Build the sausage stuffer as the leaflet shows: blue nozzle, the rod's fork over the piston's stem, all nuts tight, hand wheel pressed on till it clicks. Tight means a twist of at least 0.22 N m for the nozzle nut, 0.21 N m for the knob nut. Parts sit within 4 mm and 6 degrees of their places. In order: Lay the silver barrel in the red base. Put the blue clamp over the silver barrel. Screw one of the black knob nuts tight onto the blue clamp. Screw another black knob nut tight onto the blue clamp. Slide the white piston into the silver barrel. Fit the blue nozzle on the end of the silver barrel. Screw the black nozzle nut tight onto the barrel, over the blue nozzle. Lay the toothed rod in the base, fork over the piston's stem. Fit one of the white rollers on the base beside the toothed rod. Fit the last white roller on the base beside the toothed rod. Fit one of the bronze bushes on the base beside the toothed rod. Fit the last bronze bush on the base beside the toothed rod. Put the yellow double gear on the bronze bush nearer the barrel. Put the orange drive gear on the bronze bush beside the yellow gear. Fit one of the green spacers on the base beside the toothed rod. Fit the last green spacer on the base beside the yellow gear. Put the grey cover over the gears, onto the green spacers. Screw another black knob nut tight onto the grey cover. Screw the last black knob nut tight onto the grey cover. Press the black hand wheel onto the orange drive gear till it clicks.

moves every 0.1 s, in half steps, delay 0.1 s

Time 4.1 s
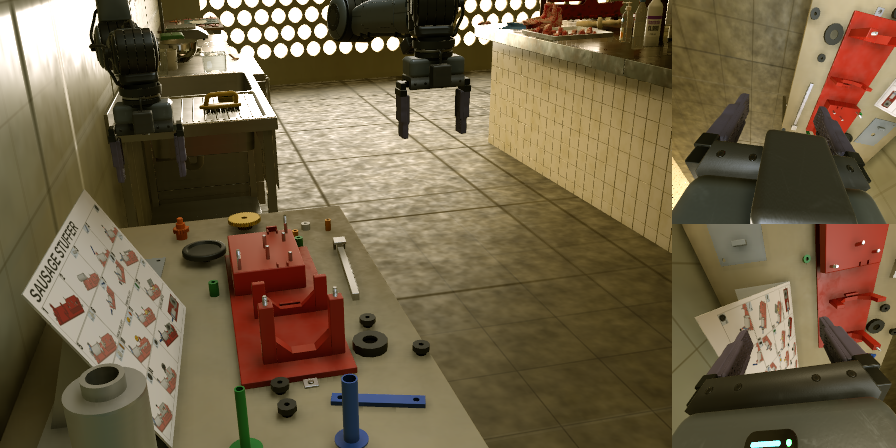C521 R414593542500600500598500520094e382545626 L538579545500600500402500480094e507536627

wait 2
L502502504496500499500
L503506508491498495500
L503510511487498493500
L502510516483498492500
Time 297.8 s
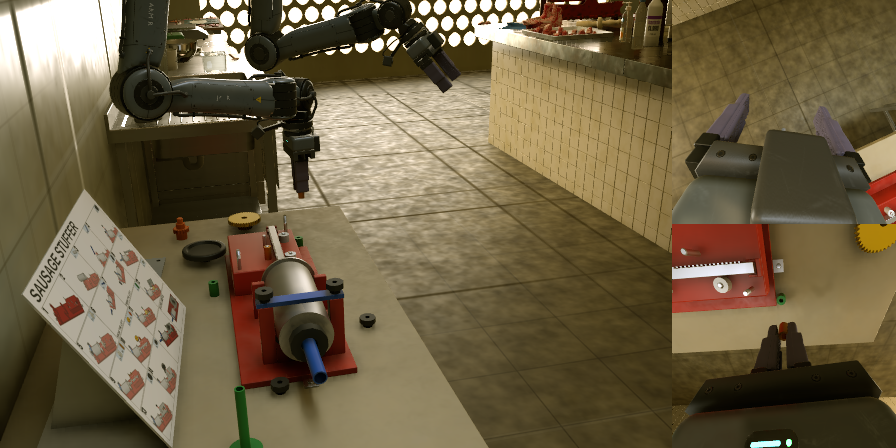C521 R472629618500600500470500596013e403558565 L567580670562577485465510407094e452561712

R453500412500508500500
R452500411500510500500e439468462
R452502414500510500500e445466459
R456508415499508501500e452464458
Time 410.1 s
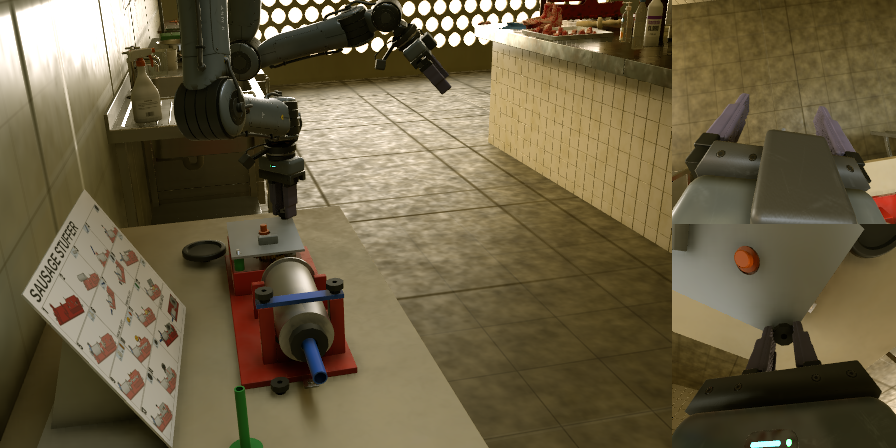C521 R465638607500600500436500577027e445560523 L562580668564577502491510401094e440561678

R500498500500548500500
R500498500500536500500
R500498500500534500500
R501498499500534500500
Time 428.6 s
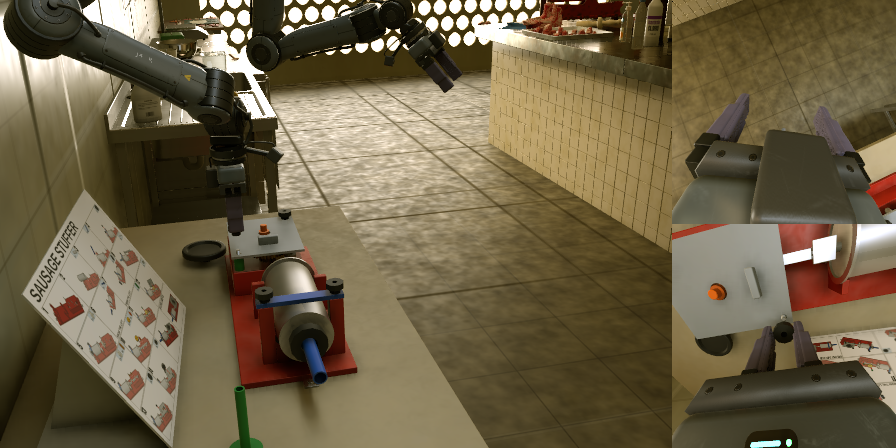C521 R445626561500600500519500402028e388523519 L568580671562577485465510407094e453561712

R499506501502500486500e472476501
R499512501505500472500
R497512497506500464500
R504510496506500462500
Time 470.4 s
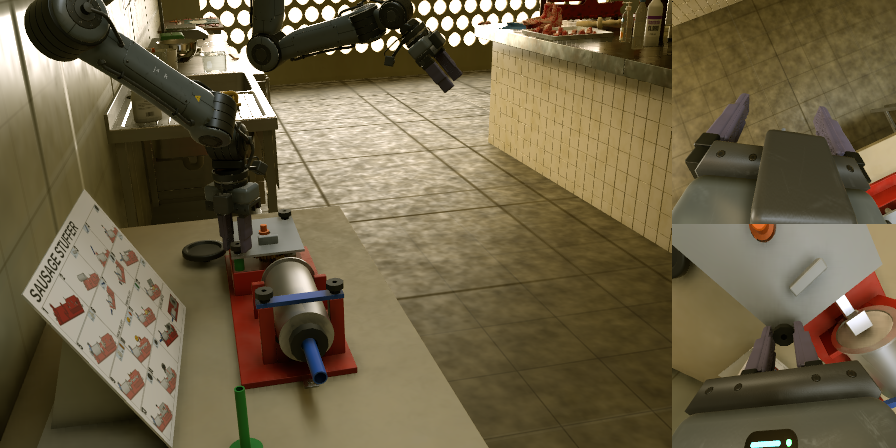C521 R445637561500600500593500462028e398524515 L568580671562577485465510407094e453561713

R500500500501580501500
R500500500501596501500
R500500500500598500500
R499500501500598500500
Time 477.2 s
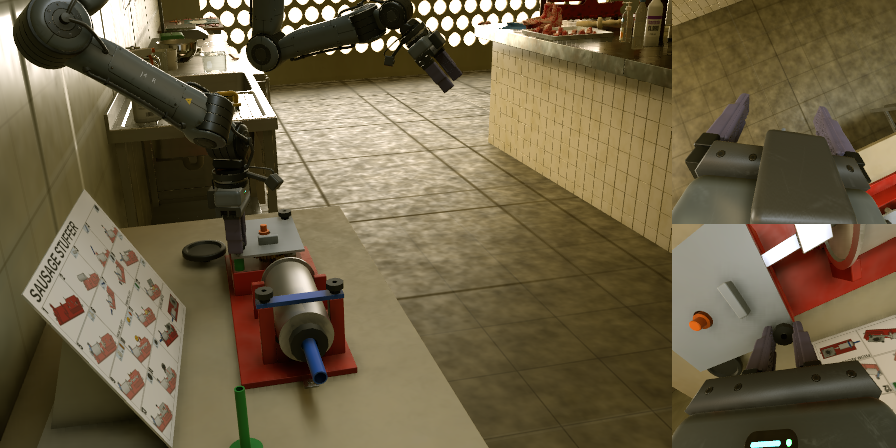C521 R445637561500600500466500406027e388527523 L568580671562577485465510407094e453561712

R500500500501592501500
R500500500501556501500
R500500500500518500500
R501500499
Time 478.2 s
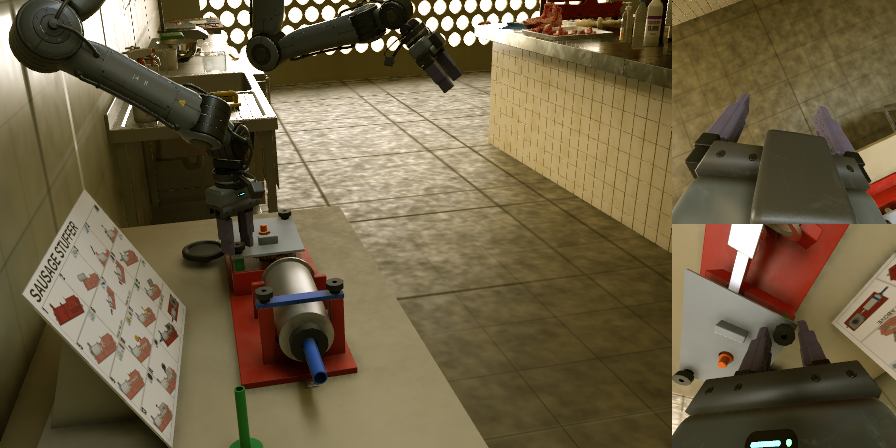C521 R445637561500600500438500422039e385529526 L568580671562577485465510407094e453561712

R500500500500412500500
R501498499500394500500
R501500499500392500500
R499500501500390500500
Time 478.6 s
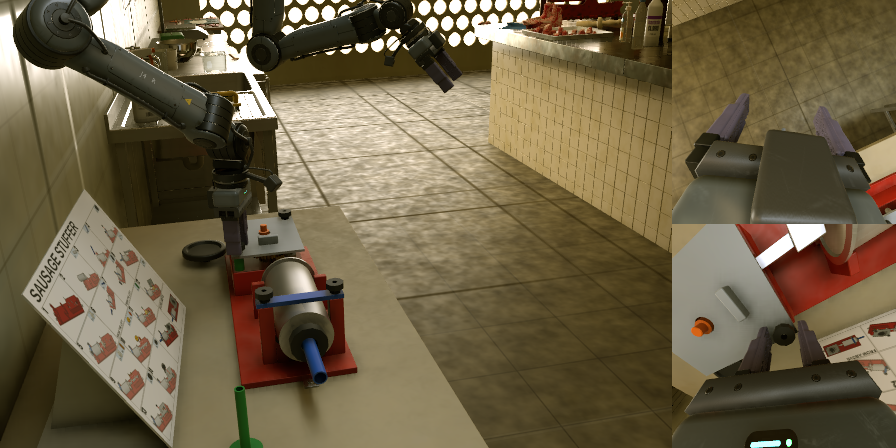C521 R445638561500600500517500401039e392527520 L568580671562577485465510407094e453561713

R499500501500390500477e523490481
R500500500500390500500
R500500500501400501500
R501500499501438501500
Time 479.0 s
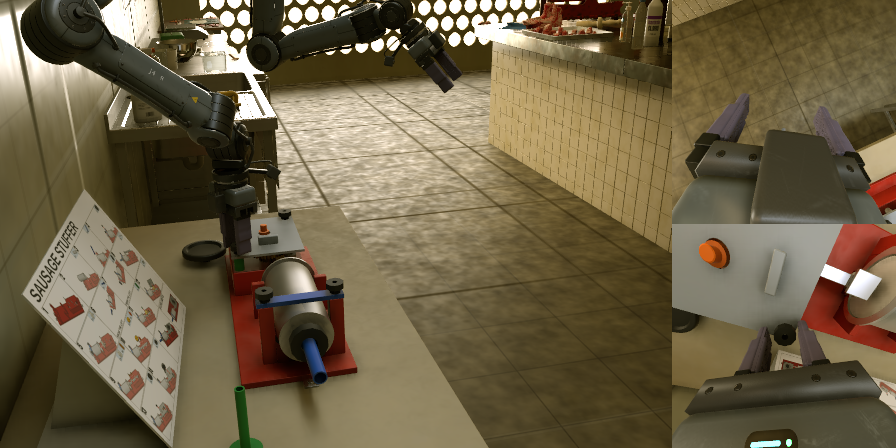C521 R445637562500600500577500437039e397524516 L568580671562577485465510407094e453561713

R500500500500488500500
R499500501500544500500
R500500500500588500500
R500500500500606500500e470510521
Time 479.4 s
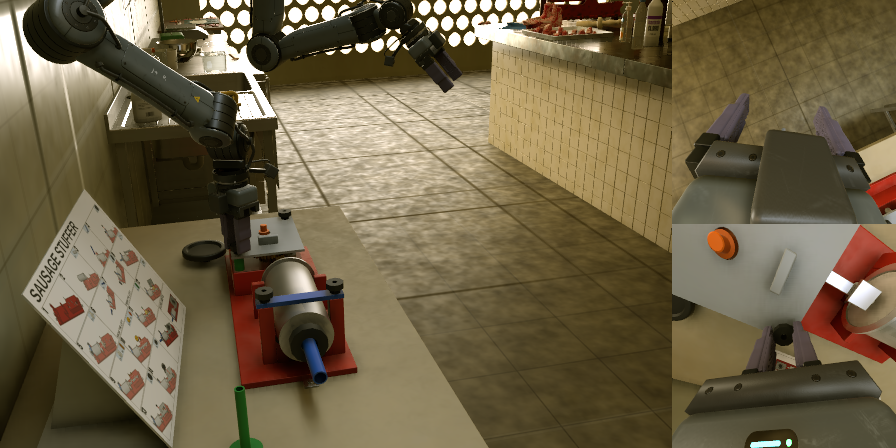C521 R445637561500600500550500414027e396525517 L568580671562577485465510407094e453561712

R500500500500610500500
R500500500500610500500
R500500500500610500512
R500500500500610500500
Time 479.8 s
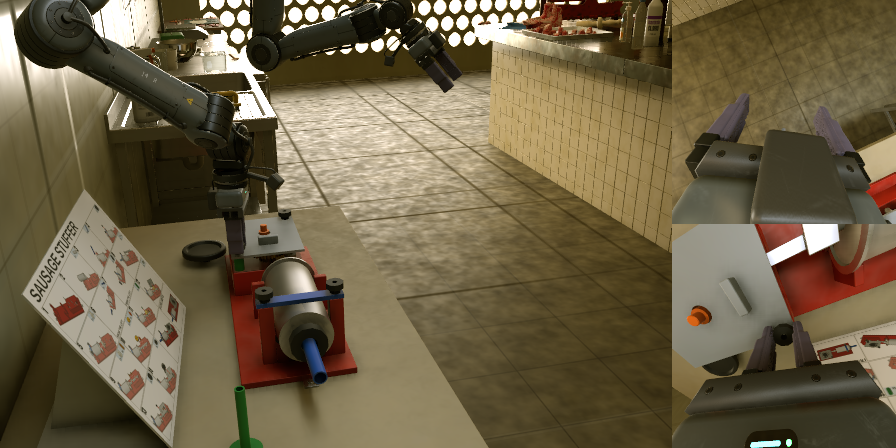C521 R445637561500600500479500402027e389528522 L568580671562577485465510407094e453561712

R499500501500602500500e466516536
R499500501500562500500
hold
hold
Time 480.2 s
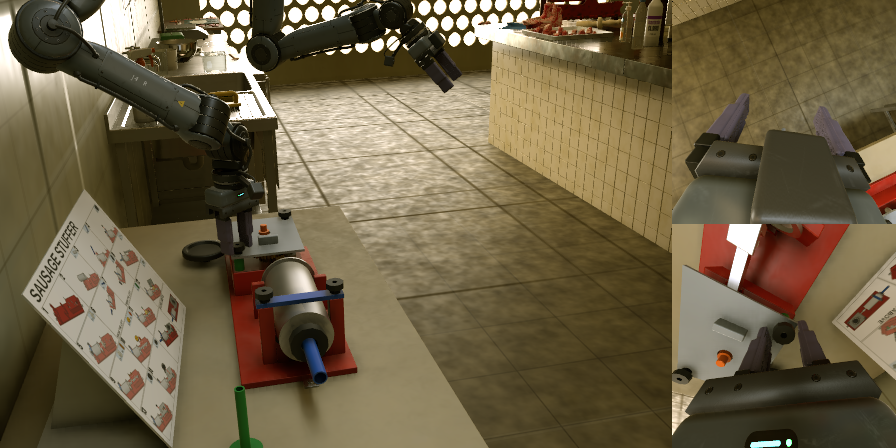C521 R445637562500600501436500424039e384530527 L568580671562577485465510407094e453561712

R501500499500500500500
R500500500
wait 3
R501498501497492500500
R503498500497454500500
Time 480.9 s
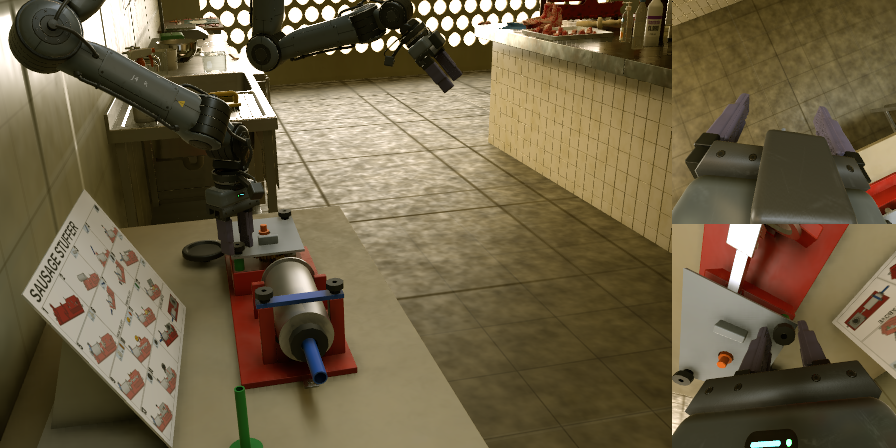C521 R445637562500600500437500422039e385530527 L568580671562577485465510407094e453561712

R500500500500412500500
R500500497501394501500
R499500499501392501500
R500500500500392500500e523488478
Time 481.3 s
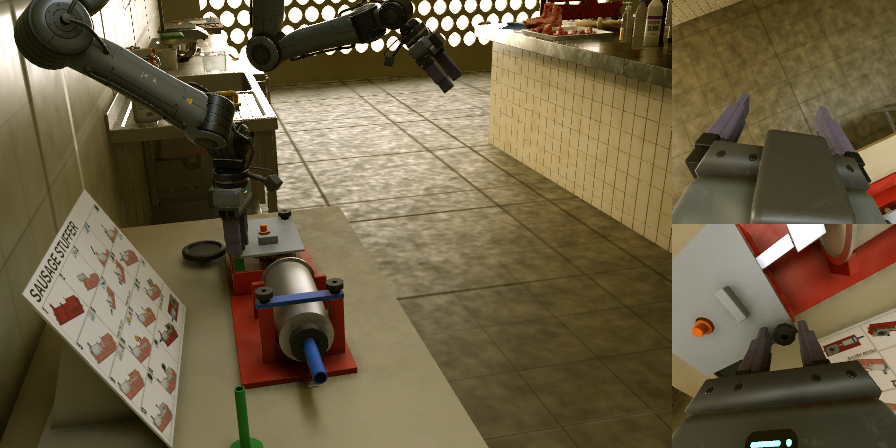C521 R445637561500600500517500401039e392527520 L568580671563577485465510407094e453561713

R500500500500390500477
R499500501500390500500
R501500499500398500500
R500500500501438501500
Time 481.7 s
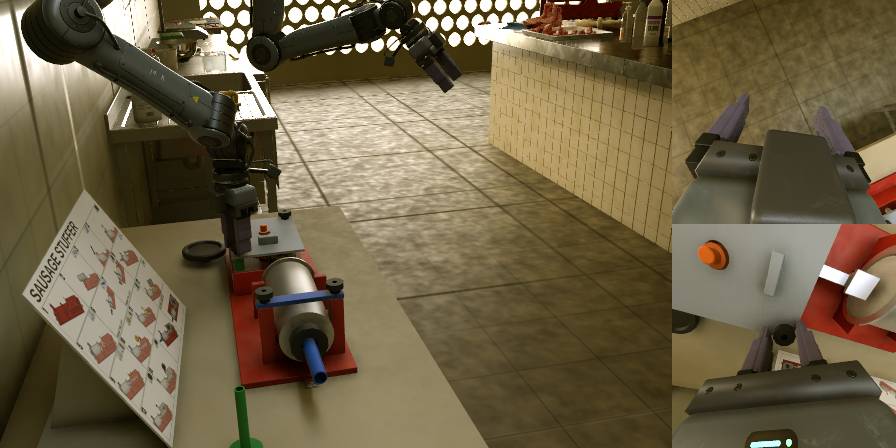C521 R445637562500600499581500441028e397524516 L568580671562577485465510407094e453561713

R500500500501488501500
R500500500500544500500
R500500500500588500500
R500500500500608500500e472510521
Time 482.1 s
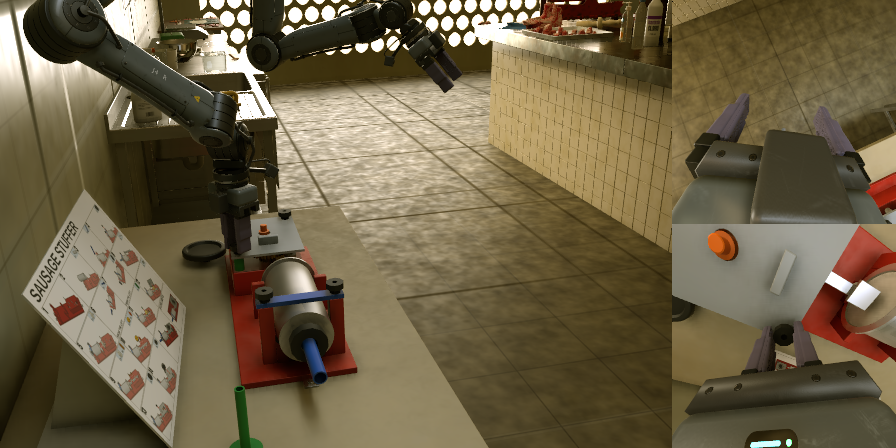C521 R445637561500600500558500419028e396525517 L568580671562577485465510407094e453561712

R500500500500610500500
R500500500500610500500
R500500500500608500511e467512526
R499500501500608500500
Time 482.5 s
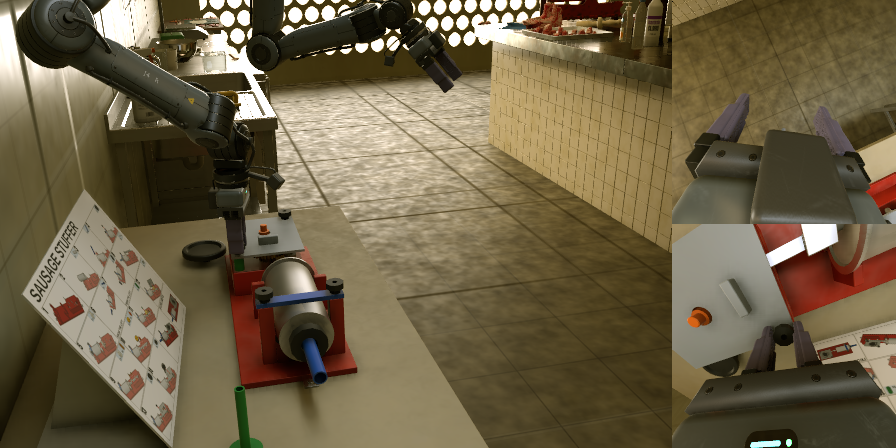C521 R445637561500600500479500402028e389528522 L568580671562577485465510407094e453561712

R499500501499602499500
R499500501499564499500
R499500501500522500500
hold
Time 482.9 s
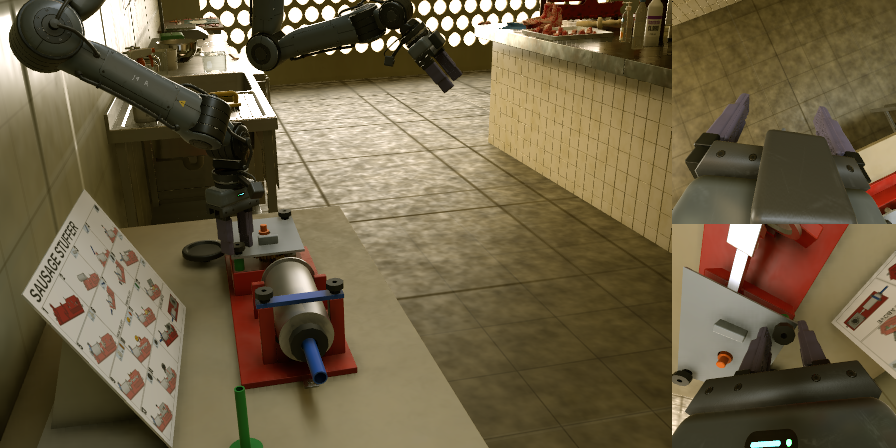C521 R445637561500600500435500424039e385529527 L568580671562577485465510407094e453561712

hold
hold
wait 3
R503500500501492499500
R503500500501454499500
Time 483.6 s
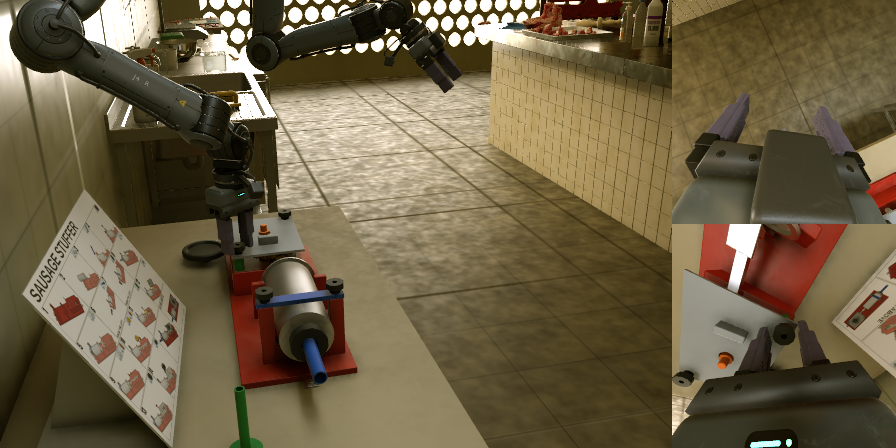C521 R445637562500600500437500423039e385529526 L568580671562577485465510407094e453561713

R501500499500412500500
R500498500500394500500e529488472
R500500500500390500500
R499500501500390500500
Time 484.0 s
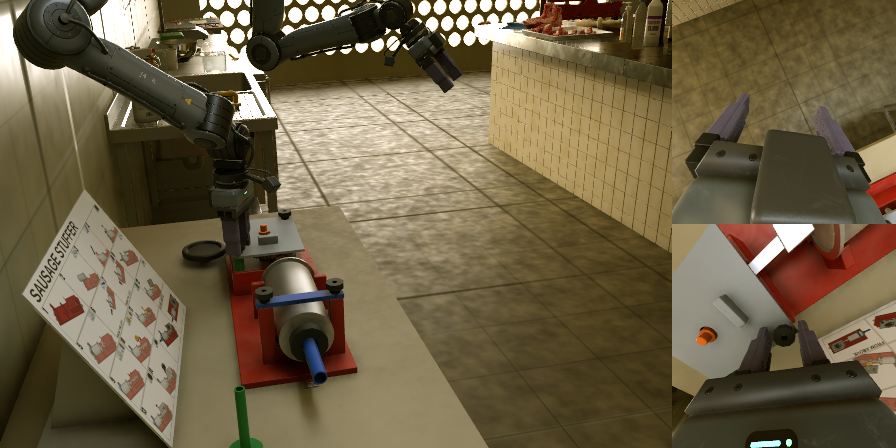C521 R445637562500600500506500400039e392527520 L568580671562577485465510407094e453561713

R500500500500392500477
R500500500500392500500
R500500500500398500500
R499500499500438500500
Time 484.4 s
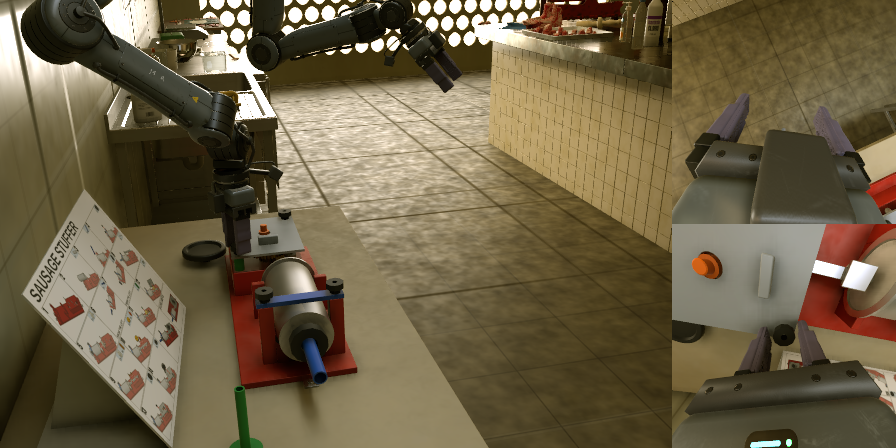C521 R445637561500600500571500429036e398524516 L568580671562577485465510407094e453561713

R499500499500488500500
R500500497500544500500e485506510
R500500497500588500500
R500500497500608500500
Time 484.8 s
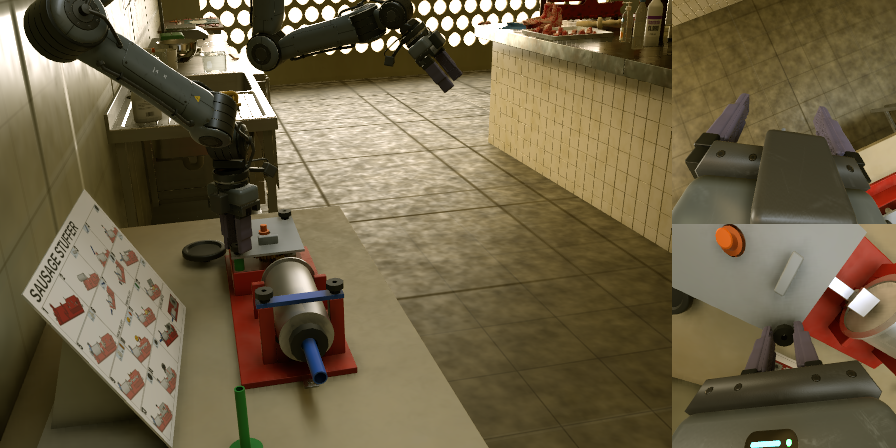C521 R445637562500600500566500425028e395525517 L568580671562577485465510407094e453561712

R499500499500610500500
R499500499500610500500
R500500500500610500511e468514528
R499500501500610500500
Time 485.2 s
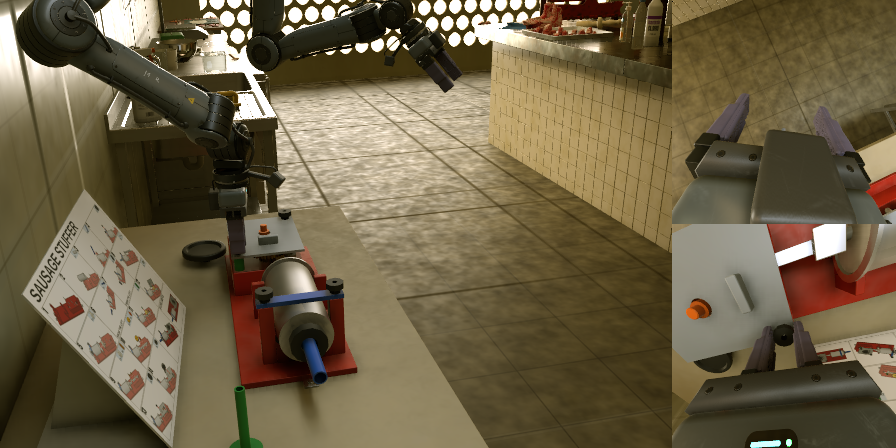C521 R445637561500600500478500402028e390527522 L568580671562577485465510407094e453561712

R499500501500602500500
R499500501500562500500
R500500500500520500500
hold
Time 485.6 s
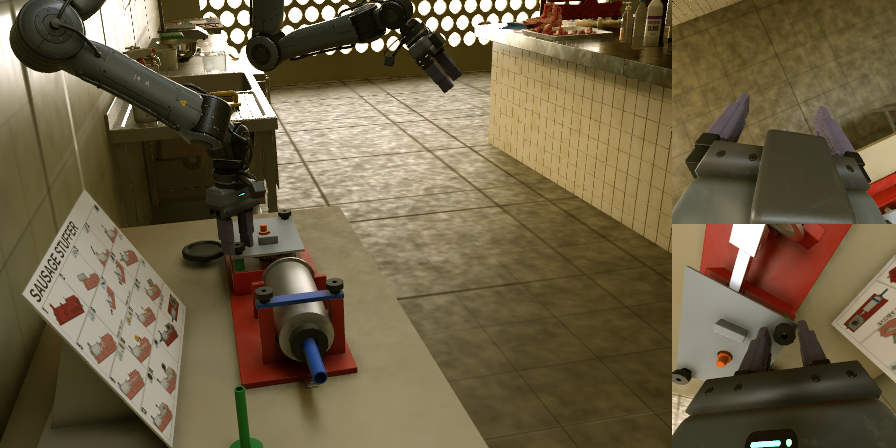C521 R445637562500600500435500424039e385529526 L568580671562577485465510407094e453561712

R501498499500500500500
hold
hold
hold
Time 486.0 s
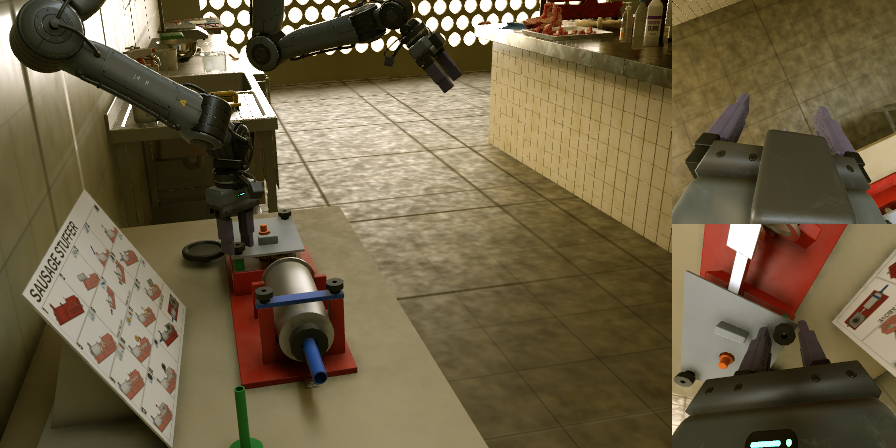C521 R445637561500600500435500424039e385529526 L568580671562577485465510407094e453561712

R500502500
R500502500500492500500
R500502503500454500500
R500500500500412500500e523488475
R500500500500394500500
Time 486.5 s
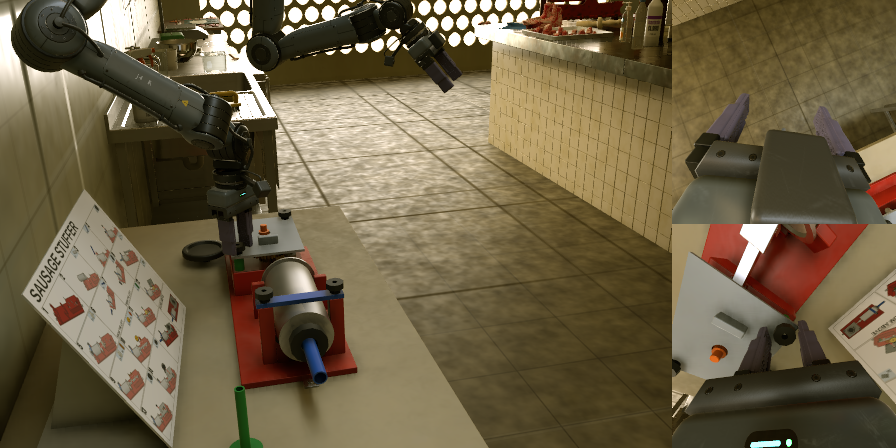C521 R445638561500600500474500403039e388528523 L568580671563577485465510407094e453561713

R499500501500392500500
R500500500500390500500
R500498500500390500477
R500500500500392500500
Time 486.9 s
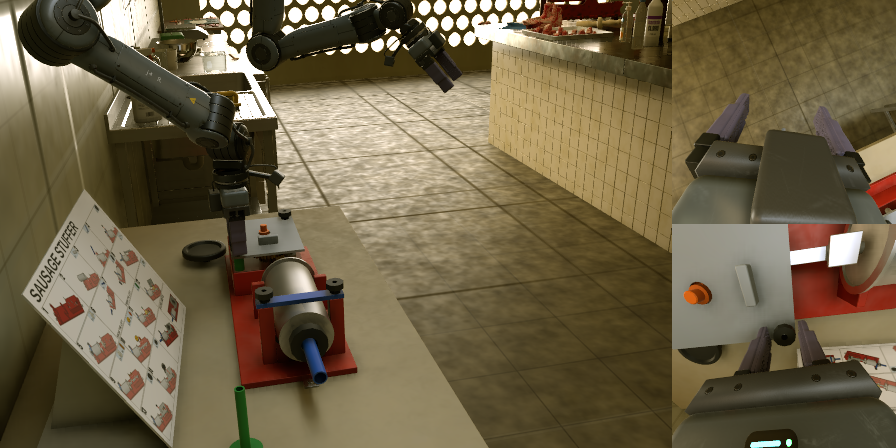C521 R445637561500600499546499411039e395525517 L568580671562577485465510407094e453561713

R500500500501400501500e517494488
R500500500501438501500
R500500500
R500500500500498500500
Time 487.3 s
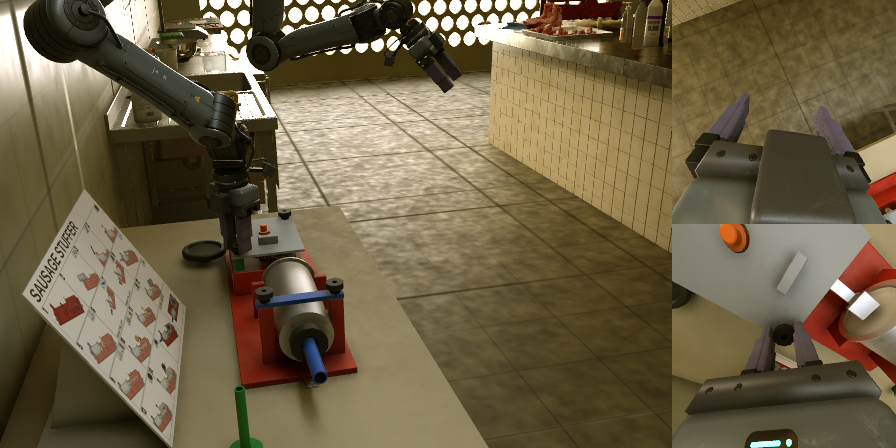C521 R445638562500600500582500443028e398524516 L568580671562577485465510407094e453561713

hold
hold
R500500500500546500500
R500500500500592500500
R500500500500608500500
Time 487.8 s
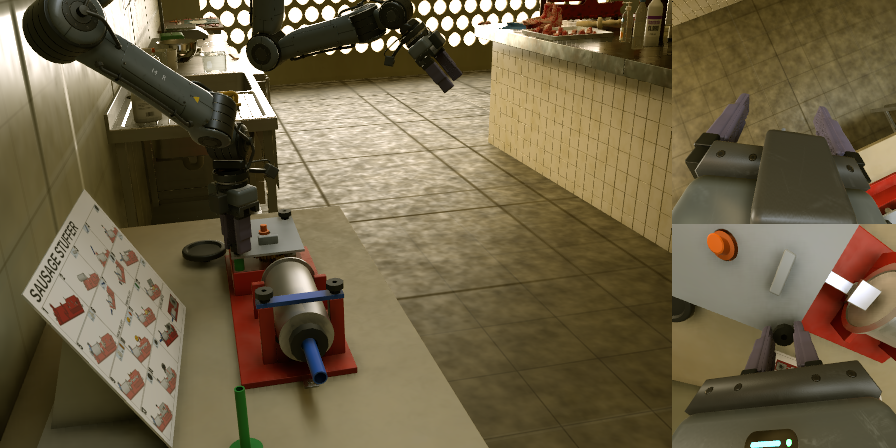C521 R445638561500600500557500418028e396525517 L568580671562577485465510407094e453561712

R500500500500610500500
R500500500500610500500
R500500500500610500500e467514526
R500500500500610500500
